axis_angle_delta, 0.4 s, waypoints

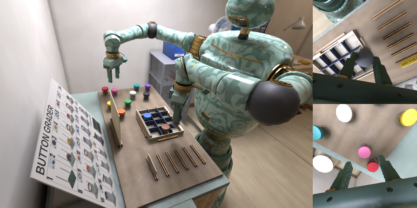R 515 -401 131, 0 0 -100, 76 65 0, 58. L 373 42 145, 0 1 -100, 76 65 1, 37. Base. Camera 729 470 552, -42 -72 -55, -89 45 9

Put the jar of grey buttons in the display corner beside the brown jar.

right position: 0.0 0.0 0.0
left position: -2.7 -3.4 -3.6; rotation: -0.76 0.64 -0.13 0.4; gripper: 3.4
